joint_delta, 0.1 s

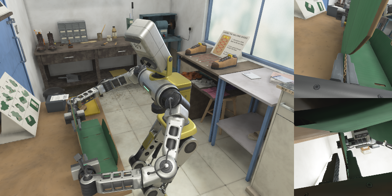R joints 54 41 -62 79 -38 59 -86, 499 -65 886, -1 98 -20, -100 -1 0, 17. L joints 47 47 -50 73 -40 73 -89, 498 165 881, 1 -98 -21, -100 -1 0, 2. Torso joints 330. Base. Camera 488 925 1563, -33 -81 -48, -92 39 -1

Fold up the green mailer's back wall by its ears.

R500503501500501503500503 L498500501500501499497498
